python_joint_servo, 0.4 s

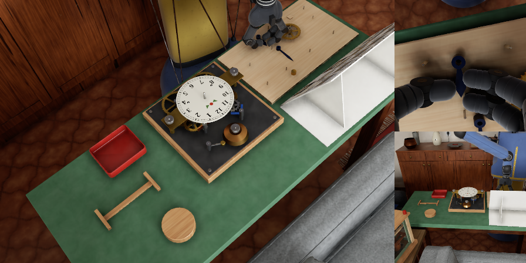R joints 118 14 -115 132 -60 9 113, 494 28 834, 0 0 -100, -4 100 0, 7, tips 0 -16 158, 15 12 159, -15 14 159. Torso joints 551. Camera 1396 -490 1929, -52 13 -84, 39 91 -10
arm.servo_j([2.054, 0.246, -2.002, 2.311, -1.042, 0.153, 1.966])
arm.gripper.move(0.007)
arm.move_thumb(0.000, -0.016, 0.158)
arm.move_index(0.015, 0.012, 0.159)
arm.move_middle(-0.015, 0.014, 0.159)
torso.move(0.551)

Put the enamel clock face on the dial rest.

arm.gripper.move(0.022)
arm.move_thumb(0.000, -0.024, 0.158)
arm.move_index(0.015, 0.021, 0.160)
arm.move_middle(-0.015, 0.021, 0.159)
